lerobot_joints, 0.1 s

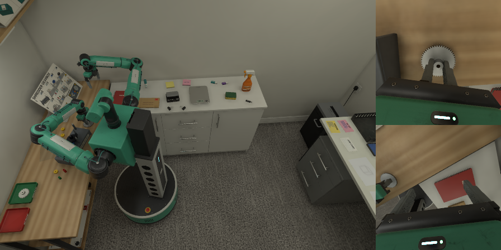R joints 114 79 -90 111 -77 111 -141, 457 -463 214, 1 0 -100, -8 -100 0, 110. L joints 105 -11 -107 86 106 -71 93, 458 -202 23, 1 0 -100, 1 -100 0, 20. Torso joints 519. Base. Camera -552 720 1406, 13 -60 -79, -98 -20 0
{"right_j1.pos": 114.5, "right_j2.pos": 79.0, "right_j3.pos": -89.6, "right_j4.pos": 111.0, "right_j5.pos": -76.6, "right_j6.pos": 110.5, "right_j7.pos": -141.2, "right_grip.pos": 100, "left_j1.pos": 105.2, "left_j2.pos": -11.1, "left_j3.pos": -107.4, "left_j4.pos": 86.2, "left_j5.pos": 106.4, "left_j6.pos": -71.1, "left_j7.pos": 92.8, "left_grip.pos": 19, "t1.pos": 519.0, "forward.pos": 0.0, "left.pos": 0.0, "turn_left.pos": 0.0}

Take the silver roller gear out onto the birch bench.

{"right_j1.pos": 114.5, "right_j2.pos": 79.0, "right_j3.pos": -89.6, "right_j4.pos": 110.9, "right_j5.pos": -76.6, "right_j6.pos": 110.5, "right_j7.pos": -141.3, "right_grip.pos": 100, "left_j1.pos": 105.1, "left_j2.pos": -11.2, "left_j3.pos": -107.5, "left_j4.pos": 86.2, "left_j5.pos": 106.3, "left_j6.pos": -71.1, "left_j7.pos": 92.8, "left_grip.pos": 30, "t1.pos": 518.8, "forward.pos": 0.0, "left.pos": -0.1, "turn_left.pos": 0.0}
